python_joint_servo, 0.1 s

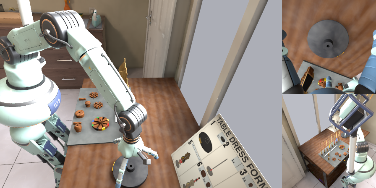R joints 34 55 74 4 47 135, 501 -345 73, 0 0 -100, -99 -15 0, 142, tips 0 -106 130, 94 54 130, -94 54 130. Torso joints 306. Base. Camera 498 -735 717, 5 79 -61, 100 -1 7
arm.servo_j([0.587, 0.952, 1.290, 0.072, 0.814, 2.354])
arm.gripper.move(0.142)
arm.move_thumb(0.000, -0.106, 0.130)
arm.move_index(0.094, 0.054, 0.130)
arm.move_middle(-0.094, 0.054, 0.130)
torso.move(0.306)
base.move(0.000, 0.000, 0.000)

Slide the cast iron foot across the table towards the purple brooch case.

arm.servo_j([0.585, 0.965, 1.284, 0.073, 0.808, 2.320])
arm.move_thumb(0.000, -0.095, 0.139)
arm.move_index(0.084, 0.049, 0.137)
arm.move_middle(-0.083, 0.049, 0.137)
